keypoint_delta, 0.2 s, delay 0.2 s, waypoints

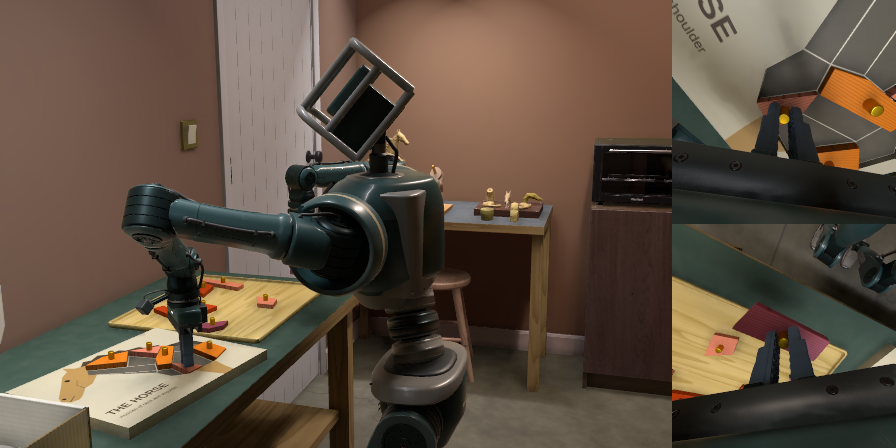R -89 454 1818, 0 100 1, 32 0 -95, 12. L -320 574 1466, 1 100 0, -41 0 91, 11. Base. Camera 616, 0 20 98, 100 2 0

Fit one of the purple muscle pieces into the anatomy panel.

R500500499503499490495499512 L500501500496500510505500490 B500500501
